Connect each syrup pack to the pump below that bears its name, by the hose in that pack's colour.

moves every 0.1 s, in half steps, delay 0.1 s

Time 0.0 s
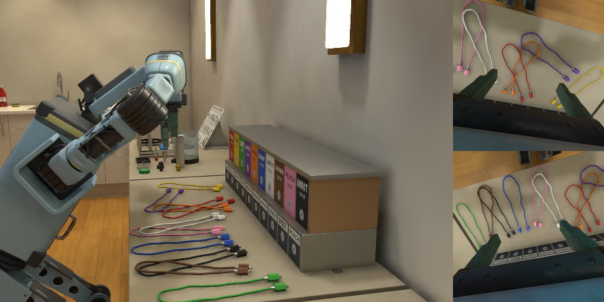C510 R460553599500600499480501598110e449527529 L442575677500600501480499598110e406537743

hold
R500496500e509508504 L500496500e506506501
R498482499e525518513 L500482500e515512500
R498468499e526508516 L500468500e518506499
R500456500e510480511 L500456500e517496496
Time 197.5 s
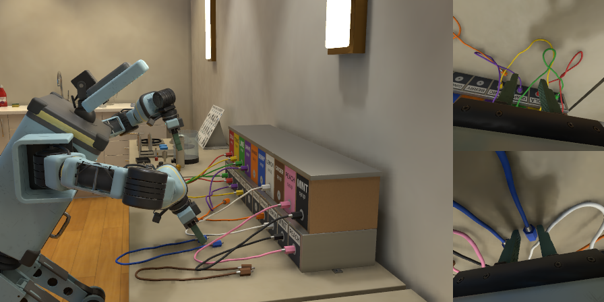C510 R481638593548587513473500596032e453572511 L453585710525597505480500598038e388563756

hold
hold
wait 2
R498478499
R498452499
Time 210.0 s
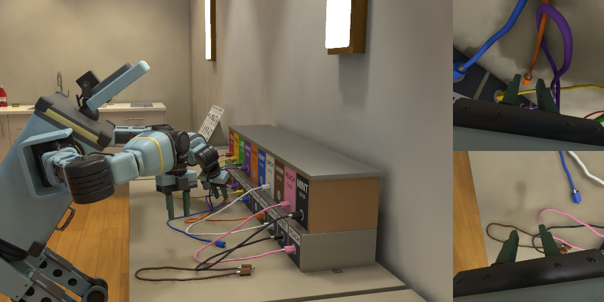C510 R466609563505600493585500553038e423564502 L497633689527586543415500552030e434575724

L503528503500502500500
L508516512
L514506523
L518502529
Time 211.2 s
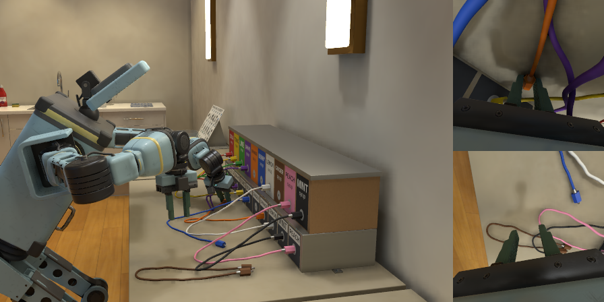C510 R466609562505600493585500553038e423564502 L501637695527586543415500553019e433578726

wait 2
L490500478e505494489
L479496454
L477478438500504500500
L482458436502508501500
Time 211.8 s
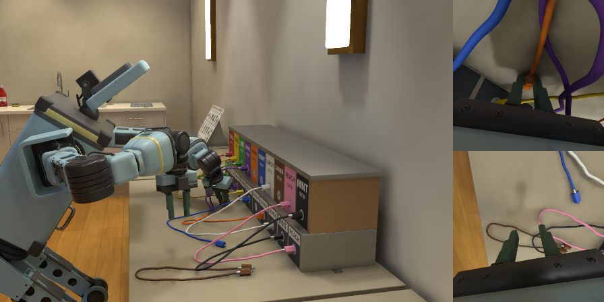C510 R466609563505600493585500553038e423563502 L499637691527586543415500553019e433577724

L493444451503520499500
L503442473503532499500
L509444489501536498500e496460520
L510446491501536498500
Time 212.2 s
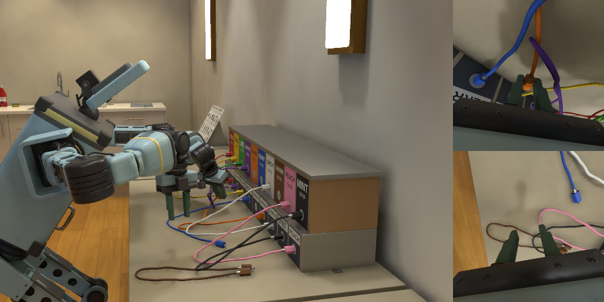C510 R466609562505600493585500553038e423564502 L497625680535585539426499567019e434569723

L513446490501536498500
L516448487501538498500
L517450486502538496500
L518452484502536496500
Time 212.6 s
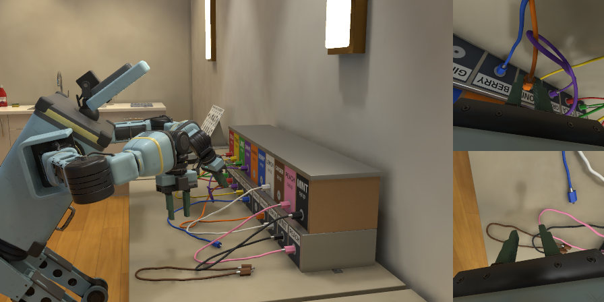C510 R466609562505600493585500553038e423564502 L500615678545584530445500583019e433565726

L523456477501536498500
L533462475501536498500e499480497
L550472480502532496500e503486488
L566482489501526498500e507496479
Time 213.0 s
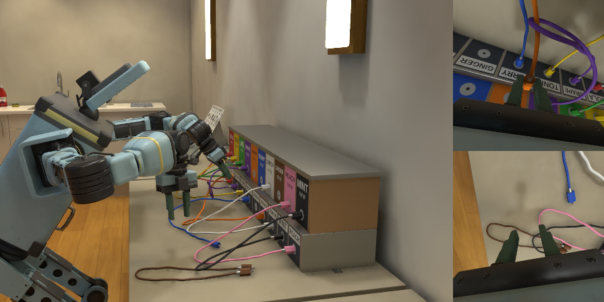C510 R466609562505600493585500553038e423564502 L505605673553583517470499595019e432560727

L566496498500516500500
R500500500 L557504505
L533506505
hold
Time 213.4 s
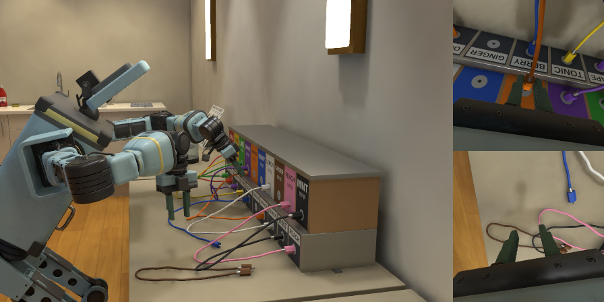C510 R466609562505600493585500553038e423564502 L518603672555583511482499598019e434561722

hold
hold
L506502501
L513502501499500502500
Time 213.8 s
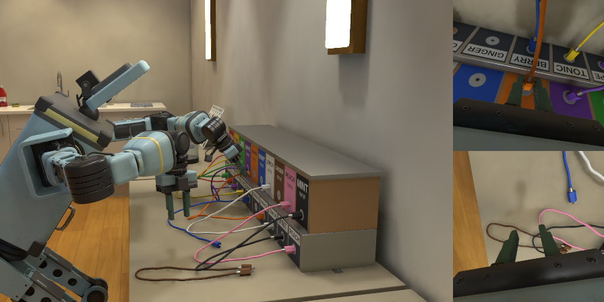C510 R466609563505600493585500553038e423564502 L520603672555583511482499598019e434561721

L513502501
L512500503
L516500503
L522500505
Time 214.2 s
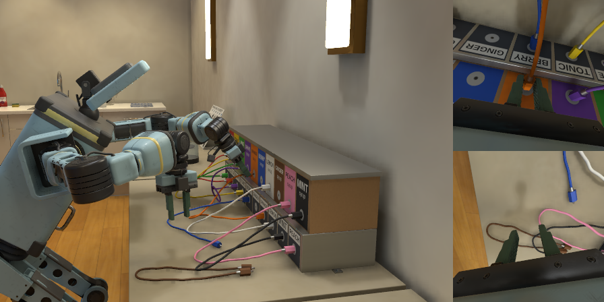C510 R466609562505600493585500553038e423564502 L522604673555583510482499598019e435562719

L528502506
L532502507
L525502507
hold
